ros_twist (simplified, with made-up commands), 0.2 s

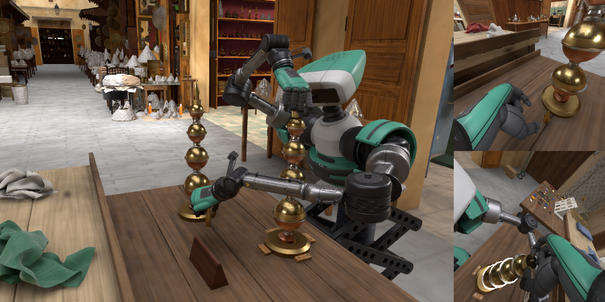R 386 120 402, 0 -1 -100, 0 100 -1, 13, tips 17 27 106, 18 66 107, 6 44 71, -10 40 63, -21 39 57. L 586 -48 90, -29 -49 -82, -86 50 1, 21, tips 15 -21 125, 15 -72 125, 6 -43 74, -10 -40 66, -21 -39 60. Base. Camera 950 877 578, -41 -87 -29, -91 42 2

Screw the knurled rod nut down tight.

right_twist: {linear: {x: -0.002, y: -0.008, z: 0.001}, angular: {x: -0.02, y: -0.03, z: -1.87}}
right_gripper: {position: 0.000}
right_thumb: {thumb_x: -0.003, thumb_y: 0.002, thumb_z: 0.005}
right_index: {index_x: 0.000, index_y: 0.000, index_z: 0.000}
right_middle: {middle_x: 0.000, middle_y: 0.000, middle_z: -0.006}
right_ring: {ring_x: 0.000, ring_y: 0.000, ring_z: -0.006}
right_little: {little_x: 0.000, little_y: 0.005, little_z: -0.001}
left_twist: {linear: {x: 0.000, y: 0.000, z: 0.000}, angular: {x: 0.00, y: 0.00, z: 0.00}}
left_gripper: {position: 0.021}
left_thumb: {thumb_x: 0.000, thumb_y: 0.000, thumb_z: 0.000}
left_index: {index_x: 0.000, index_y: 0.000, index_z: 0.000}
left_middle: {middle_x: 0.000, middle_y: 0.000, middle_z: 0.000}
left_ring: {ring_x: 0.000, ring_y: 0.000, ring_z: 0.000}
left_little: {little_x: 0.000, little_y: 0.000, little_z: 0.000}
cmd_vel: {linear: {x: 0.000, y: 0.000}, angular: {z: 0.00}}
